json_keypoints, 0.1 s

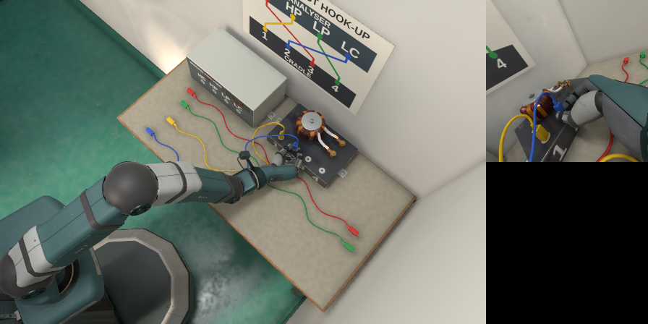R 769 -37 49, 80 51 -32, 54 -84 0, 0, tips 18 36 124, 17 57 125, 7 45 62. Camera 427 -318 1087, 18 30 -94, 84 -54 -2
{"arm": {"points": [673.3, -97.8, 88.1, 763.4, -28.1, 49.2, 774.3, -45.0, 49.3], "thumb": [17.6, 36.0, 124.0], "index": [16.7, 57.0, 124.7], "middle": [6.8, 45.2, 62.4]}}

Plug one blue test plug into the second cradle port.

{"arm": {"points": [674.4, -96.8, 81.6, 763.8, -27.1, 41.0, 774.7, -44.0, 40.9], "thumb": [18.7, 66.5, 109.2], "index": [22.0, 28.3, 109.2], "middle": [6.8, 45.2, 62.3]}}
